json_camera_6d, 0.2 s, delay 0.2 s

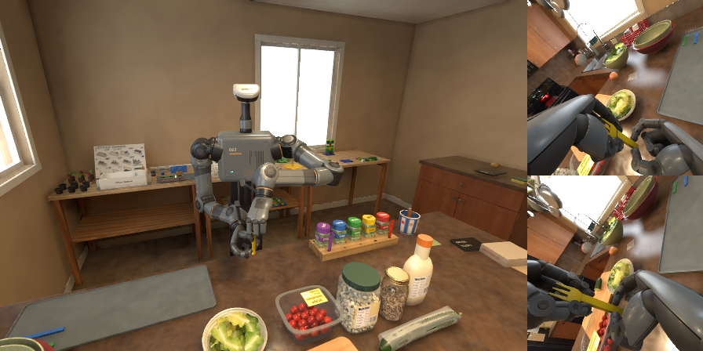R -32 265 893, 79 28 -55, -60 56 -57, 2, tips 17 33 108, 25 59 109, 6 45 63, -14 43 56. L -30 209 871, -1 95 32, 21 -31 93, 0, tips 16 -36 123, 24 -57 124, 6 -44 64, -13 -41 57. Base. Camera 701, 1 -95 -32
{"right": {"position": [-0.032, 0.265, 0.893], "rotation": [-0.149, -0.779, -0.610, -0.596, 0.562, -0.573], "gripper": 0.002, "thumb": [0.017, 0.033, 0.108], "index": [0.025, 0.059, 0.109], "middle": [0.006, 0.045, 0.063], "ring": [-0.014, 0.043, 0.056]}, "left": {"position": [-0.030, 0.209, 0.871], "rotation": [-0.977, -0.078, 0.196, 0.211, -0.307, 0.928], "gripper": 0.000, "thumb": [0.016, -0.036, 0.123], "index": [0.024, -0.057, 0.124], "middle": [0.006, -0.044, 0.064], "ring": [-0.013, -0.041, 0.057]}, "base": [0.000, 0.000, 0.000]}

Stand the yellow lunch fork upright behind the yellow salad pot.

{"right": {"position": [-0.032, 0.266, 0.893], "rotation": [-0.149, -0.778, -0.610, -0.595, 0.564, -0.573], "gripper": 0.012, "thumb": [0.017, 0.025, 0.108], "index": [0.026, 0.067, 0.109], "middle": [0.006, 0.044, 0.067], "ring": [-0.014, 0.042, 0.060]}, "left": {"position": [-0.030, 0.209, 0.871], "rotation": [-0.977, -0.079, 0.197, 0.212, -0.306, 0.928], "gripper": 0.000, "thumb": [0.018, -0.048, 0.119], "index": [0.024, -0.045, 0.119], "middle": [0.006, -0.045, 0.064], "ring": [-0.013, -0.041, 0.057]}, "base": [0.000, 0.000, 0.000]}
